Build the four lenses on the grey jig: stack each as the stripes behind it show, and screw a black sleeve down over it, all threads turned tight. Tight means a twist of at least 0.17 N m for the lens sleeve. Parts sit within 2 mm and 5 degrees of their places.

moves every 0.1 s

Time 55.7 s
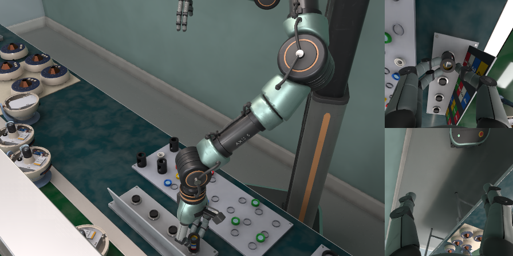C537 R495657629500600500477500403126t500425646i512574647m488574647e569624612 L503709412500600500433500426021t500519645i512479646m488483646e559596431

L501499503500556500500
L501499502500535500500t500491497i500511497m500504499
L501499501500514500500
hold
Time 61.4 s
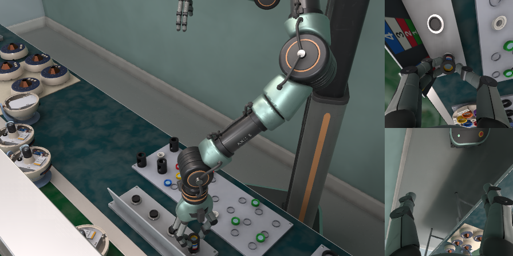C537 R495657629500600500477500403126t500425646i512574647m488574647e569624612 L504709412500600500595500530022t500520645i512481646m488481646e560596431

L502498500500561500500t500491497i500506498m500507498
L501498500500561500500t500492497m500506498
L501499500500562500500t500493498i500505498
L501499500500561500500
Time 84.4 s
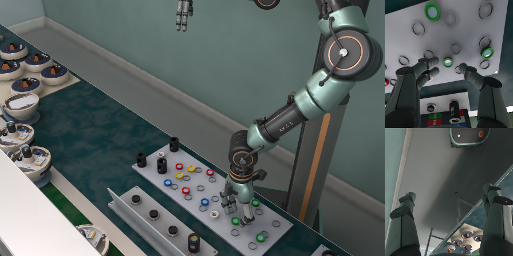C537 R496657629500600500477500403126t500425646i512574647m488574647e569624612 L533715435500600500549500413037t500528645i512473647m488473646e582594434

L501512499t500489500i500511500m500511500
L501511500t500488500i500512500m500512500
L500506500t500499500i500501500m500501500
Lt500497499i500503499m500503499
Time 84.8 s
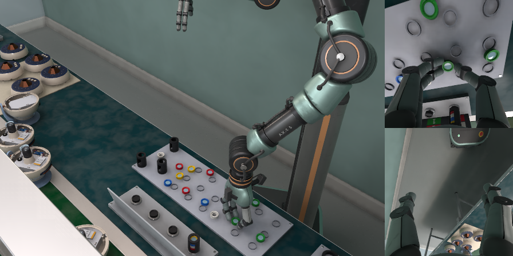C537 R496657629500600500477500403126t500425646i512574647m488574647e569624612 L533719435500600500549500413020t500519645i512482646m488482646e581597437

Lt500499500i500501500m500501500
L501501500t500496500i500503500m500503500
hold
hold
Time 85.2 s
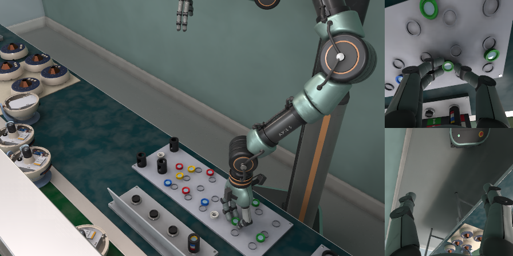C537 R496657629500600500477500403126t500425646i512574647m488574647e569624612 L533719435500600500549500413017t500518645i512483646m488483646e581597437

L501500500
L501497500
L500493500
L493486499i500502499m500502499
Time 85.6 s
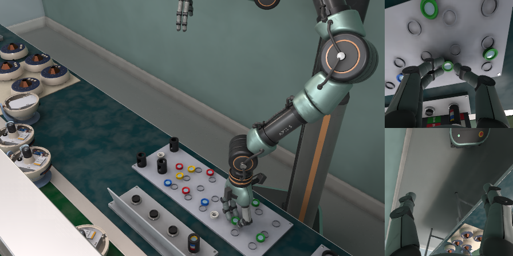C537 R496657629500600500477500403126t500425646i512574647m488574647e569624612 L533717435500600500549500413017t500517645i512483646m488483646e582596436

L484481498t500498499m500503499
L469483493
L455488490i500502500m500502500
L443493488
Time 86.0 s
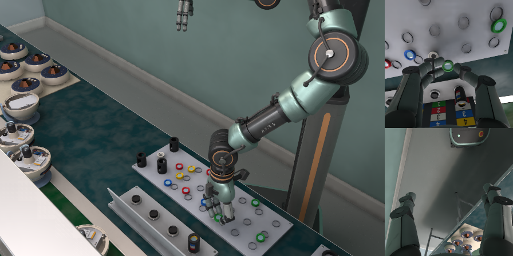C537 R496657629500600500477500403126t500425646i512574647m488574647e569624612 L518711432500600500549500413016t500517645i512484646m488484646e574595432

L441498488
L442500488
L448501490
L461501493
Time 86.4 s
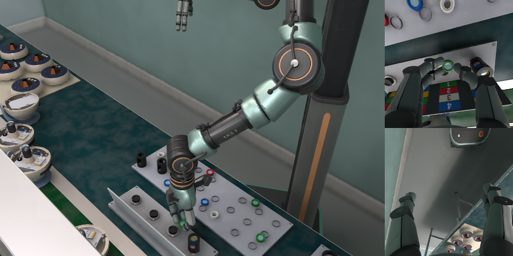C537 R495657629500600500477500403126t500425646i512574647m488574647e569624612 L494712426500600500549500413016t500517645i512484647m488484647e558603438

L475501495
L490501498
hold
hold
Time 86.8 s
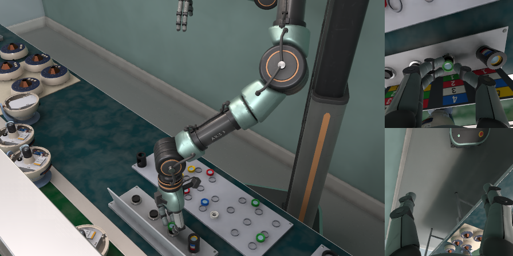C537 R496657629500600500477500403126t500425646i512574647m488574647e569624612 L490713425500600500549500413016t500517645i512484647m488484647e552606441

hold
hold
hold
L502501501
L503504502
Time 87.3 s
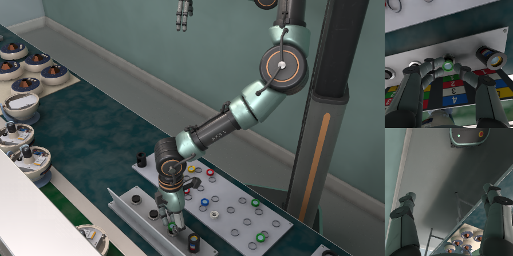C537 R495657629500600500477500403126t500425646i512574647m488574647e569624612 L490713425500600500549500413016t500517645i512484647m488484647e552606441

L502505502
L501504501
L501502500
hold
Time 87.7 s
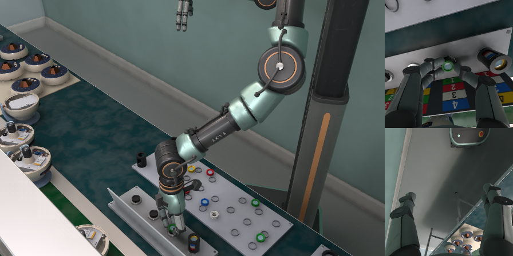C537 R495657629500600500477500403126t500425646i512574647m488574647e569624612 L490715426500600500549500413016t500517645i512484647m488484647e551607442

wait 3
L501500501500499500500
L501500501500498500500t500499500i500501500m500501500
L501499501500498500500t500501500i500499500m500499500
Lt500502500i500497500m500497500
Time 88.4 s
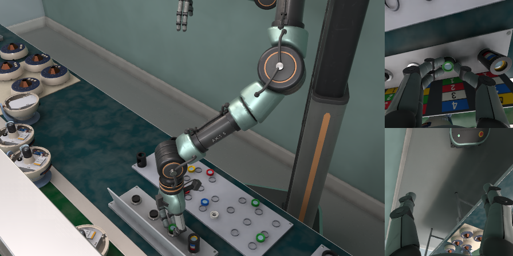C537 R496657629500600500477500403126t500425646i512574647m488574647e569624612 L490715426500600500550500414017t500518645i512484647m488484647e551607443

Lt500504500i500496500m500496500
L501497500t500505500i500495500m500495500
L501492502500499500500t500508500i500492500m500492500
L502487506499496500500i500493500m500493500
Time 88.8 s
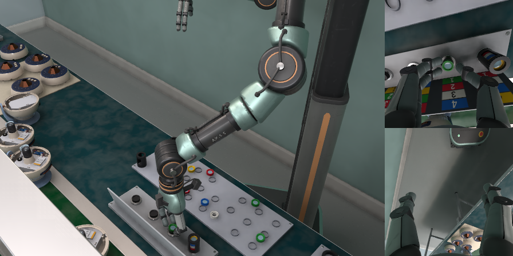C537 R495657629500600500477500403126t500425646i512574647m488574647e569624612 L490714426500600500551500414027t500523645i512479647m488478647e551607442

L506481520500489500500
L509478535500481500500t500502500
L512484548500474500500
L514495558500468500500
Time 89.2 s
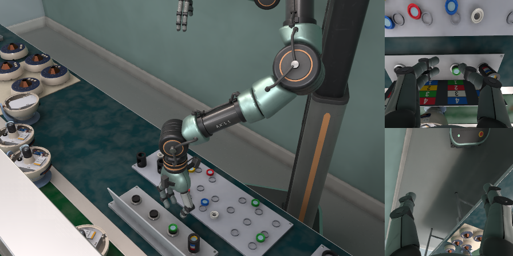C537 R496657629500600500477500403126t500425646i512574647m488574647e569624612 L493707438500600500570499429036t500527645i512474647m488474647e560605439

L514509560500466500500
L513518556500468500500
L509519542500476500500
L507515527500484500500
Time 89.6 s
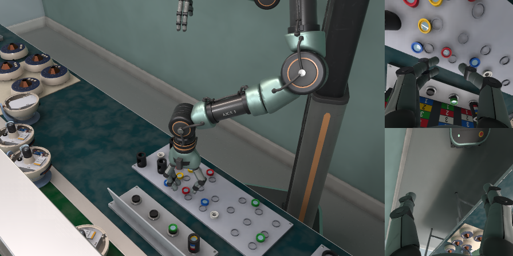C537 R495657629500600500477500403126t500425646i512574647m488574647e569624612 L498713461501600499594499465037t500527645i512474647m488473647e566614453

L504508513
hold
hold
hold
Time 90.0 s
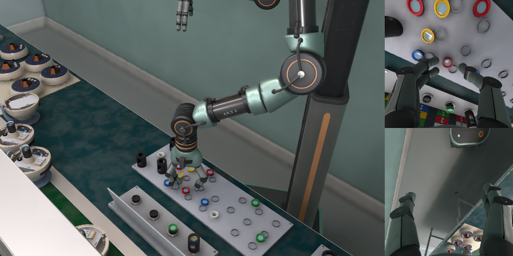C537 R496657629500600500477500403126t500425646i512574647m488574647e569624612 L499715464500600499596499471037t500527645i512474647m488473647e566616456

hold
hold
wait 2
L501499499
hold
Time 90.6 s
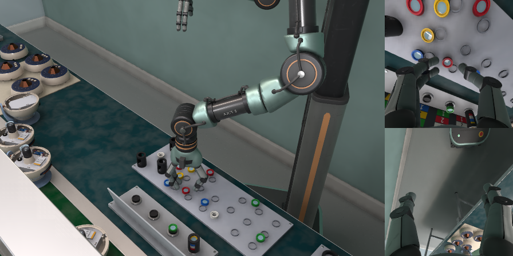C537 R496657629500600500477500403126t500425646i512574647m488574647e569624612 L499715464501600499596499471037t500527645i512474647m488473647e566616456

L501499500500499500500
hold
hold
L501506500t500492500i500508500m500509500
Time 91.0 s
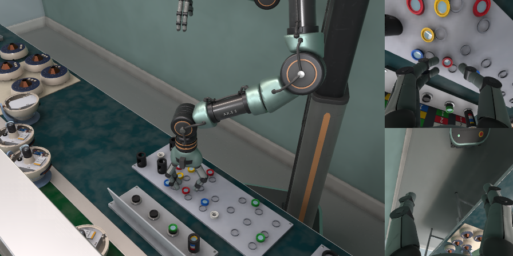C537 R496657629500600500477500403126t500425646i512574647m488574647e569624612 L499715464501600500596499471037t500527645i512474647m488474647e566616456

L501512500t500488500i500512500m500512500
L501511500t500491500i500508500m500508500
L500506500t500497499i500503499m500503499
L501502500t500498499i500502499m500502499
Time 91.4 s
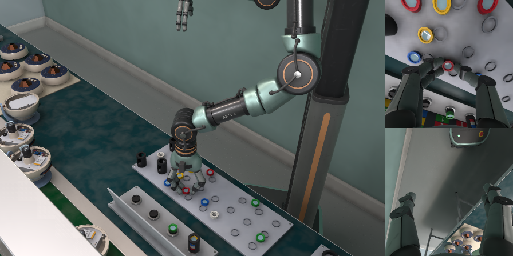C537 R496657629500600500477500403126t500425646i512574647m488574647e569624612 L498719464500600500596499471018t500518645i512483646m488483646e565617458

Lt500497499i500502500m500502500
hold
hold
L502501500500500500500
L502500500
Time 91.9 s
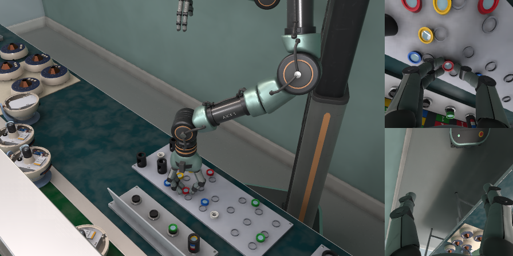C537 R496657629500600500477500403126t500425646i512574647m488574647e569624612 L498719464500600500596500471017t500518645i512483646m488484646e565617458

L502497500
L502493499
L501485498
L500479494
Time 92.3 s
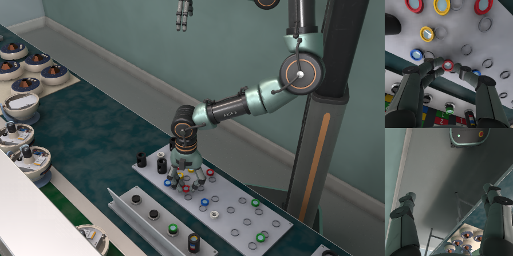C537 R495657629500600500477500403126t500425646i512574647m488574647e569624612 L498715463500600500596500471017t500517645i512483647m488484647e566616456

L497479481
L493484467
L489490452
L488496444
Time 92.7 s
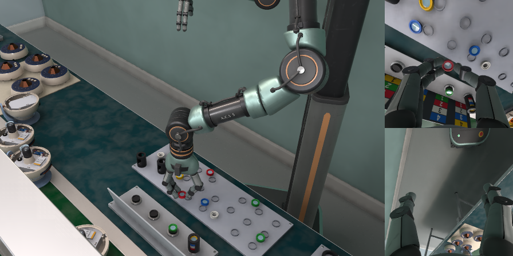C537 R496657629500600500477500403126t500425646i512574647m488574647e569624612 L495710448500600500596499471017t500517645i512483647m488484647e563610446

L487499439
L489501445
L492502457
L495501474
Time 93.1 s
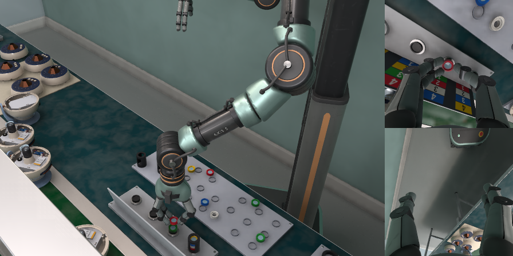C537 R495657629500600500477500403126t500425646i512574647m488574647e569624612 L491711427501600500596500471017t500517645i512483647m488484647e555605439

L498500489
L500499497
hold
L501499501
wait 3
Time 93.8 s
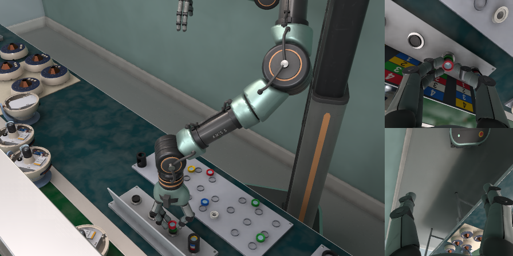C537 R495657629500600500477500403126t500425646i512574647m488574647e569624612 L490711425500600500596500471017t500517645i512483647m488484647e553605439

hold
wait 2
L502501503
L502503503
L501504503
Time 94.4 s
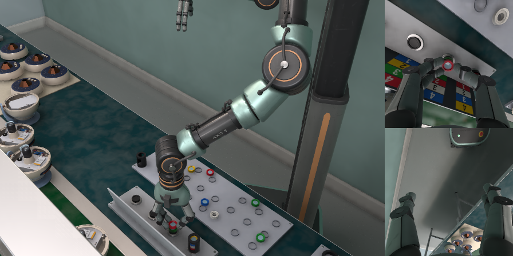C537 R496657629500600500477500403126t500425646i512574647m488574647e569624612 L491712426500600500596500471017t500517645i512483647m488484647e553605440

L501503501
L501502500
L501501500i500503499
hold
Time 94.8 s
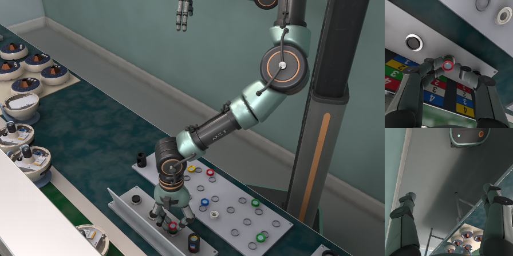C537 R495657629500600500477500403126t500425646i512574647m488574647e569624612 L491713426500600500596500471017t500517645i512483647m488484647e552606441

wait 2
L501499501500499500500t500499500
L501499501500498500500i500501500m500501500
Lt500501500i500499500m500499500
Lt500502500i500497500m500497500
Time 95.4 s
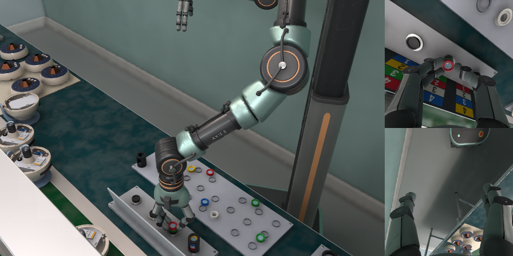C537 R496657629500600500477500403126t500425646i512574647m488574647e569624612 L491713426500600500596499473018t500518645i512483647m488484647e552606441

Lt500504500i500496500m500496500
L501497500t500504500i500495500m500495500
L501493500t500507500i500492500m500491500
L502489501t500506500
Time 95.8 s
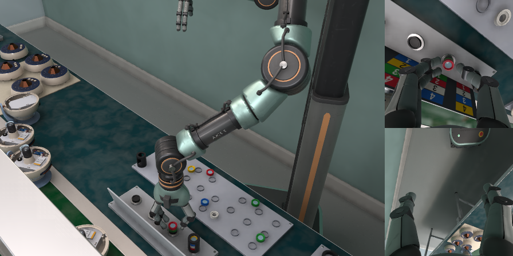C537 R495657629500600500477500403126t500425646i512574647m488574647e569624612 L490712426500600500596500473030t500524645i512476647m488477647e552606440

L509485504500502500500t500505500
L517484508500505500500
L532491515500509500500
L544500522500513500500
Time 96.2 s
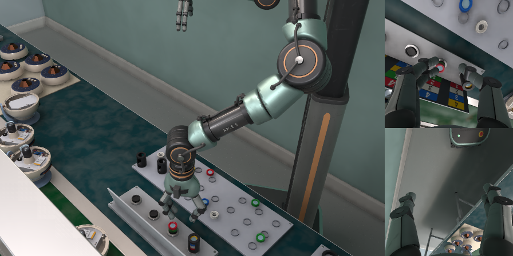C537 R495657629500600500477500403126t500425646i512574647m488574647e569624612 L500708430501600499593499464037t500528645i512473647m488473647e560601435

L552510526500515500500
L549517525501514500500
L540518521501512500500
L526513514500508500500
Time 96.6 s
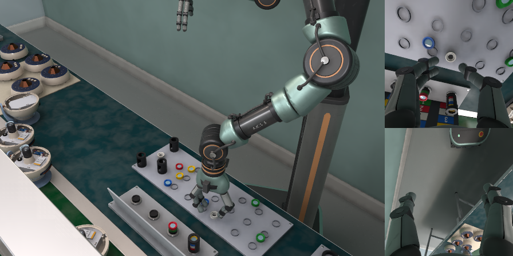C537 R496657629500600500477500403126t500425646i512574647m488574647e569624612 L517714440500600500585500447037t500528645i512473647m488473647e574600437

L512506507
L504502502500501500500
hold
hold
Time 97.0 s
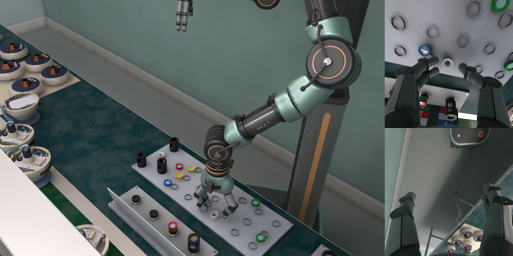C537 R495657629500600500477500403126t500425646i512574647m488574647e569624612 L519715441500600500584500446037t500528645i512473647m488473647e576601438

hold
L501505500t500496500i500504500m500504500
L501511500t500488500i500512500m500512500
L501511501i500512500m500512500
L500506501t500498499i500502499m500502499
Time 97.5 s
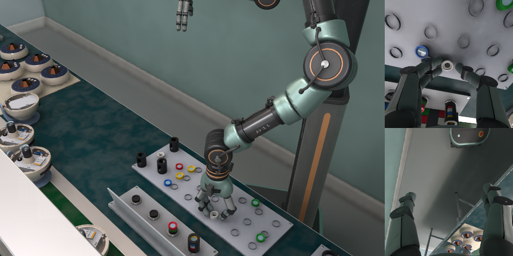C537 R496657629500600500477500403126t500425646i512574647m488574647e569624612 L519719441500600500584499446020t500519645i512481647m488481647e575604441

L500502500t500497499i500503499m500503499
Lt500497499m500502499
L501501500i500503500m500503500
hold
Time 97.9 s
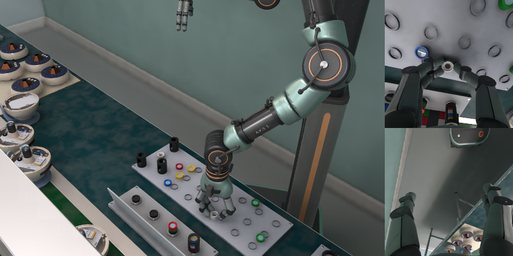C537 R496657629500600500477500403126t500425646i512574647m488574647e569624612 L519719441500600500584500446017t500517645i512483646m488483646e575604441

L501500500
L501499499
L501495499
L500490499
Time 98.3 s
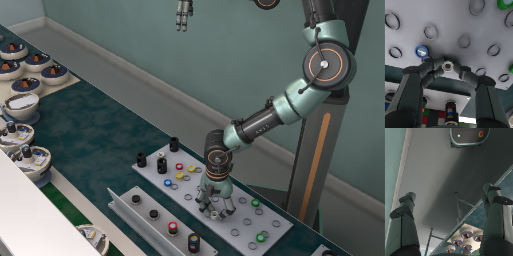C537 R495657629500600500477500403126t500425646i512574647m488574647e569624612 L519718440500600500584500446016t500517645i512484646m488484646e575604441

L494481497
L486475493
L470475485
L457482478
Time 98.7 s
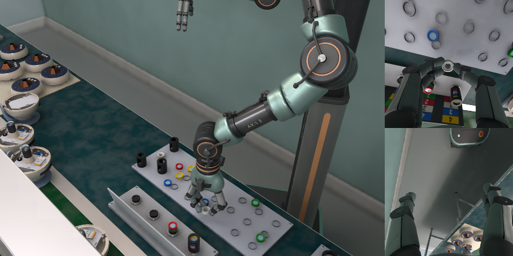C537 R496657629500600500477500403126t500425646i512574647m488574647e569624612 L510709436500600500584500446016t500517645i512484646m488484646e571598435

L449490474
L451497475
L463501482
L477502489
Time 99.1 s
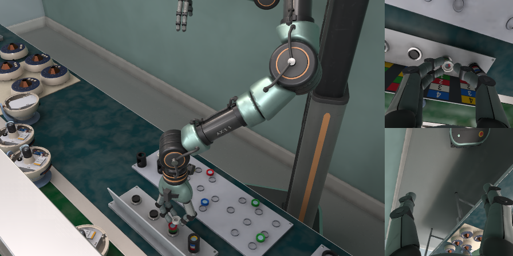C537 R495657629500600500477500403126t500425646i512574647m488574647e569624612 L492709426501600500584500446016t500517645i512484646m488484646e556602437

L491501495
L498499498
hold
hold
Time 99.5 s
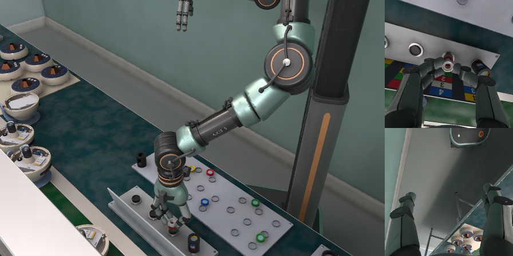C537 R496657629500600500477500403126t500425646i512574647m488574647e569624612 L490709425500600500584500446016t500517645i512484646m488484646e553604438

hold
L502502502
L502504503
L502505502
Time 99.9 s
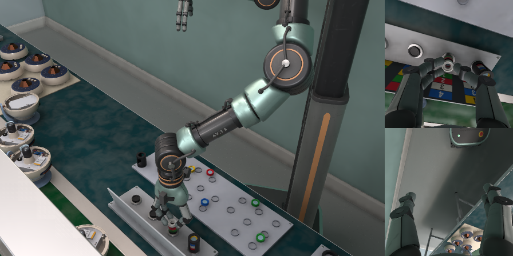C537 R495657629500600500477500403126t500425646i512574647m488574647e569624612 L490710426500600500584500446016t500517645i512484646m488484646e553604439

L501504501
L501503501
hold
hold
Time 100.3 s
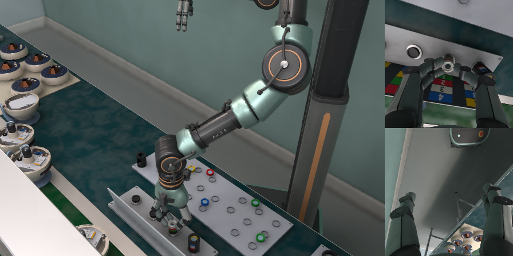C537 R496657629500600500477500403126t500425646i512574647m488574647e569624612 L490711426500600500584500446016t500517645i512484646m488484646e553605440

hold
L501499500500499500500t500499500i500501500m500501500
L501499500500498500500t500501500i500500501m500501500
Lt500502500i500498500m500498500
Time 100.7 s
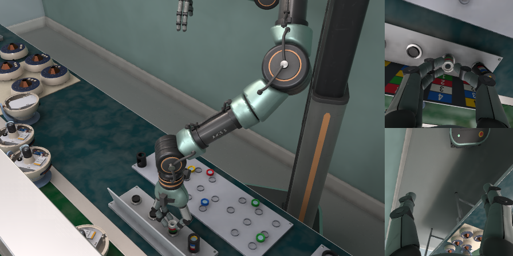C537 R496657629500600500477500403126t500425646i512574647m488574647e569624612 L490711426500600500585500447017t500518645i512484647m488484646e553605440

Lt500503500i500497500m500497500
Lt500504500i500495500m500495500
L501497501t500508500i500492500m500492500
L501493501i500493500m500492500
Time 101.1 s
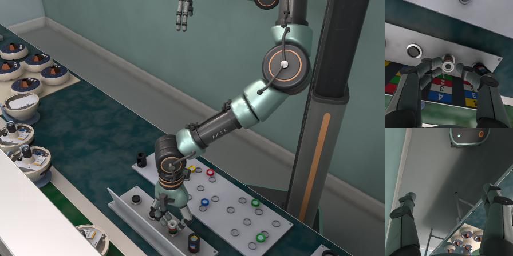C537 R495657629500600500477500403126t500425646i512574647m488574647e569624612 L490711426500600500585500447028t500524645i512478646m488478646e553605440

L502488501t500506500i500494500
L507485507
L515484516
L526492529
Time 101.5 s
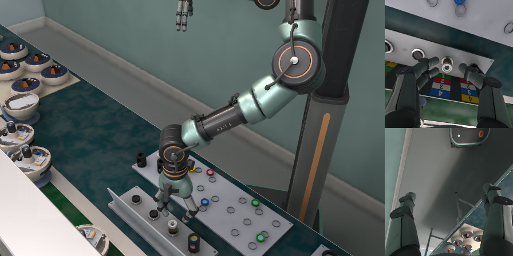C537 R495657629500600500477500403126t500425646i512574647m488574647e569624612 L494706430500600500585499447037t500528645i512474647m488474646e557601436

L535502541500501500500
L540514547
L539522546
L530520535500501500500
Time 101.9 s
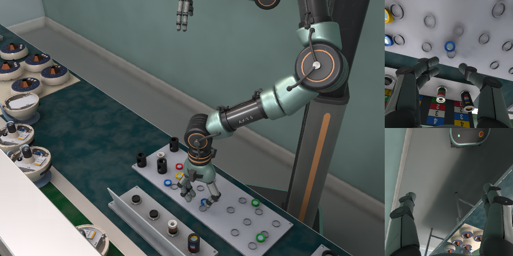C537 R496657629500600500477500403126t500425646i512574647m488574647e569624612 L509712448500600500585499447037t500528645i512473647m488473646e570604440

L520515524
L509507511
hold
L501499500
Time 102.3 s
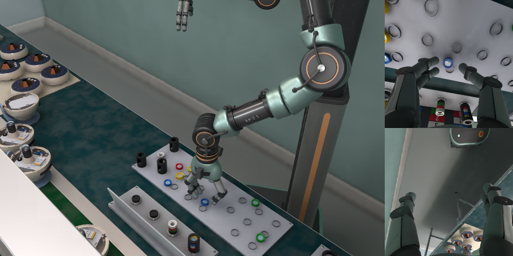C537 R495657629500600500477500403126t500425646i512574647m488574647e569624612 L512715453500600499584499446037t500528645i512473647m488473646e575608446

hold
hold
hold
L501506500t500492500i500508500m500508500
L501512500t500489500i500512500m500511500
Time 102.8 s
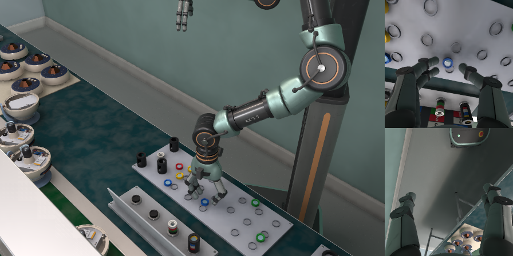C537 R496657629500600500477500403126t500425646i512574647m488574647e569624612 L513716452501600499584499446035t500527645i512474647m488474646e574608446

L501511500t500489500m500511500
L501506500t500498500i500502500m500502500
L501502500t500498499i500502499m500502499
Lt500497500i500502500m500502500
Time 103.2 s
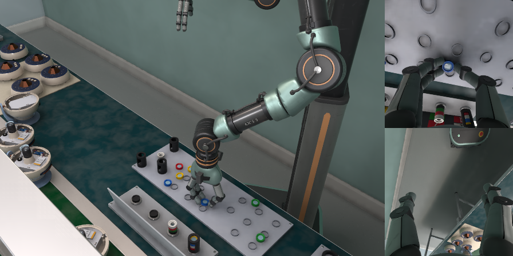C537 R496657629500600500477500403126t500425646i512574647m488574647e569624612 L512719452500600500584499446018t500518645i512483646m488483646e573610448

Lt500497500
Li500502500
hold
L502500500
L502496499
L500489498
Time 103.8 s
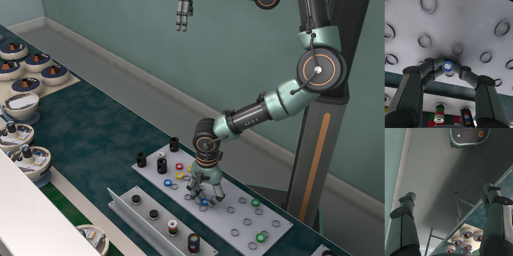C537 R496657629500600500477500403126t500425646i512574647m488574647e569624612 L513719452500600499584499446016t500517645i512484646m488484647e574610448

L495478493t500497499i500502499m500502499
L488471485
L477472471
L466478460i500502500
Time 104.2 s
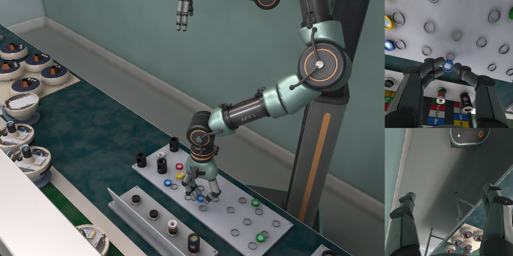C537 R496657629500600500477500403126t500425646i512574647m488574647e569624612 L508709446500600499584499446016t500517645i512484646m488484646e571603439

L460488454
L462496456
L472500466
L483501478
